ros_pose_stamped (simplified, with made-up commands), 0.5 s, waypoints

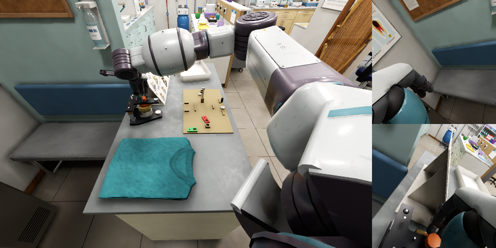R 766 -360 139, 1 1 -100, 59 -81 0, 22, tips 21 36 153, 34 78 154, 9 79 154. L 721 175 466, 1 0 -100, -100 0 -1, 119, tips 22 14 152, 30 -130 154, 6 -130 154. Base. Head -47 45. Camera 165 -59 576, 48 -51 -71, -73 -68 0
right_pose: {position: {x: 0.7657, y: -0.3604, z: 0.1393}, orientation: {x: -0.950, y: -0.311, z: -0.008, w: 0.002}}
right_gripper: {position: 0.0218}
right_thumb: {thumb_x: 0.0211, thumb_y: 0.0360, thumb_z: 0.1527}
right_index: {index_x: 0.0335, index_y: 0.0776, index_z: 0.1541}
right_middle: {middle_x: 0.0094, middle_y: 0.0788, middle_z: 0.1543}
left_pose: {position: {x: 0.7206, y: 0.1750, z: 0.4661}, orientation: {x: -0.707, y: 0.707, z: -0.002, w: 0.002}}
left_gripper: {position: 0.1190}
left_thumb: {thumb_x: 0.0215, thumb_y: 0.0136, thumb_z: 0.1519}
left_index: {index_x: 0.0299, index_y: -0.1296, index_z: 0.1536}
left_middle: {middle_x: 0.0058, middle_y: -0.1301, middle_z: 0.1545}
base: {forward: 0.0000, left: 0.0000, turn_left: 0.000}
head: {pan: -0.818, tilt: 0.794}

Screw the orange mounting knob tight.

right_pose: {position: {x: 0.7659, y: -0.3589, z: 0.1386}, orientation: {x: -0.984, y: -0.176, z: 0.000, w: -0.004}}
right_gripper: {position: 0.0070}
right_thumb: {thumb_x: 0.0238, thumb_y: 0.0523, thumb_z: 0.1485}
right_index: {index_x: 0.0325, index_y: 0.0694, index_z: 0.1522}
right_middle: {middle_x: 0.0087, middle_y: 0.0713, middle_z: 0.1509}
left_pose: {position: {x: 0.7209, y: 0.1748, z: 0.4660}, orientation: {x: -0.707, y: 0.707, z: -0.002, w: 0.002}}
base: {forward: 0.0000, left: 0.0001, turn_left: 0.000}
